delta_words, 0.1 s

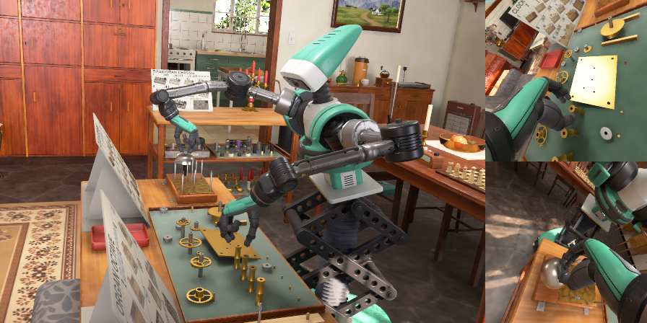R -180 462 1735, 0 100 1, 99 0 10, 17, tips 15 30 124, 24 61 125, 6 63 126, -10 40 64, -21 39 57. L 29 507 1074, -1 100 0, 88 1 -47, 31, tips 15 -24 124, 23 -70 125, 6 -70 125, -10 -40 66, -21 -39 60. Base. Camera 595, 2 27 96, 100 -8 0

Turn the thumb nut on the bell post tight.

R down 1 tipnear 1 cw 27 close 14t501511497i499493498m500492496r500500497l501501498 L right 0 open 1t500500500m500500500r500500499l500500499 B500500500
